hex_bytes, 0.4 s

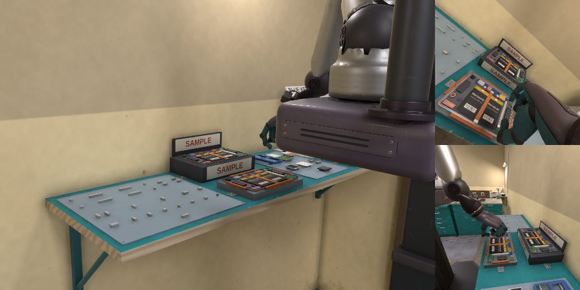R 180 254 1107, 0 100 0, -68 0 73, 25, tips 16 19 106, 17 74 108, 7 43 74, -10 40 66, -22 39 60. Base. Camera 355, 1 21 98, 100 -3 0

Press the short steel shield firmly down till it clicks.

67368E7327F87FF7E9BF3800800800800800800800800800800800800800800800800800800
